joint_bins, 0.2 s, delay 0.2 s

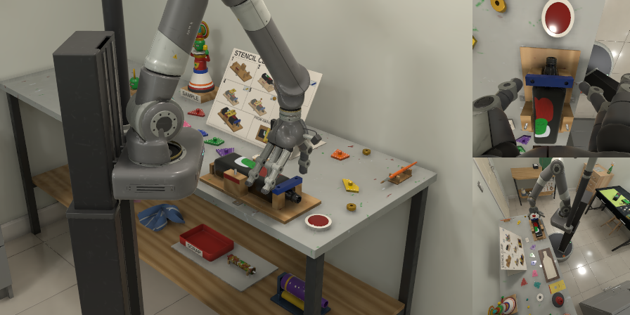R joints -31 15 -8 135 -6 36 143, 399 139 105, -1 -1 -100, -68 -74 2, 111, tips 0 -68 176, 30 125 157, 0 66 178, -30 125 157. Torso joints 754. Base. Camera 345 -1449 950, -5 89 -45, 100 5 -1

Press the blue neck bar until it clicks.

128 128 128 128 128 128 128 135 128 129 128 128 128 128 128 122 128 128 128 128 128 128 128 128
